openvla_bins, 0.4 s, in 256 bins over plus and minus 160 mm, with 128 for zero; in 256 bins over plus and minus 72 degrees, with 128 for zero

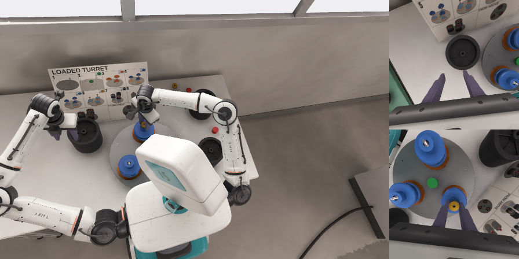R -234 -24 1132, -21 41 89, -67 -72 18, 30. L -518 30 985, -21 41 89, 97 1 22, 57. Base. Camera 1196, 20 -41 -89

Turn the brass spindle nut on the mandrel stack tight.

128 128 128 118 149 172 85 128 128 128 128 128 128 114 128 128 128
